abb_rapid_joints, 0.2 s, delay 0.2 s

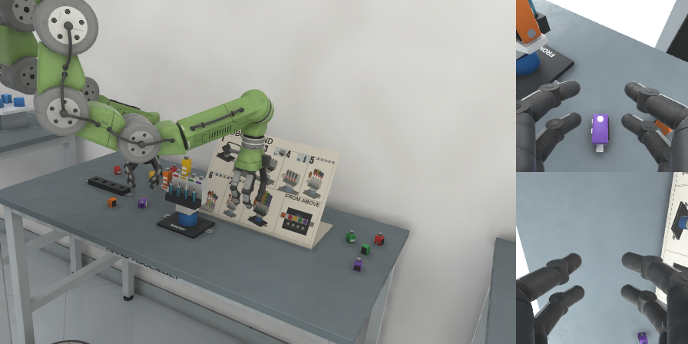R joints 12 -5 57 57 127 139 92, 515 -284 929, 0 0 -100, 92 39 0, 38, tips 19 -27 146, 18 27 147, -18 27 146, -18 -27 147. L joints 13 1 56 12 94 -143 11, 399 123 848, -43 -70 -56, -85 52 0, 42, tips 18 29 147, 18 -29 147, -18 -29 147, -18 29 147. Torso joints 775. Base. Camera -215 -1173 1442, 61 71 -35, 78 -62 9
T_ROB_R: MoveAbsJ [11.6,-5.5,57.5,56.6,127.3,138.6,92.5], vmax, fine, tool0;
T_ROB_R: g_MoveTo 37.9;
T_ROB_R: Set_thumb [18.8,-26.8,146.5];
T_ROB_R: Set_index [18.4,27.1,146.6];
T_ROB_R: Set_middle [-18.4,27.1,146.1];
T_ROB_R: Set_ring [-18.4,-26.8,146.6];
T_ROB_L: MoveAbsJ [13.4,1.2,56.0,12.2,94.4,-142.8,11.0], vmax, fine, tool0;
T_ROB_L: g_MoveTo 42.3;
T_ROB_L: Set_thumb [18.4,29.1,146.9];
T_ROB_L: Set_index [18.4,-29.2,146.6];
T_ROB_L: Set_middle [-18.4,-29.2,146.6];
T_ROB_L: Set_ring [-18.4,29.0,146.6];
Set_torso [775.1];
Set_base [0.0,0.0,0.0];

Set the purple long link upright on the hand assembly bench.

T_ROB_R: MoveAbsJ [11.5,-5.4,57.4,56.4,127.2,138.6,92.5], vmax, fine, tool0;
T_ROB_R: g_MoveTo 37.8;
T_ROB_R: Set_index [18.4,27.0,146.6];
T_ROB_R: Set_middle [-18.4,27.2,146.1];
T_ROB_R: Set_ring [-18.4,-26.9,146.6];
T_ROB_L: MoveAbsJ [13.4,1.6,54.1,13.3,93.0,-141.4,9.7], vmax, fine, tool0;
T_ROB_L: g_MoveTo 42.1;
T_ROB_L: Set_thumb [18.4,29.2,146.9];
T_ROB_L: Set_index [18.4,-29.3,146.5];
T_ROB_L: Set_middle [-18.4,-28.9,146.6];
T_ROB_L: Set_ring [-18.4,28.8,146.6];
Set_base [0.1,0.1,0.0];
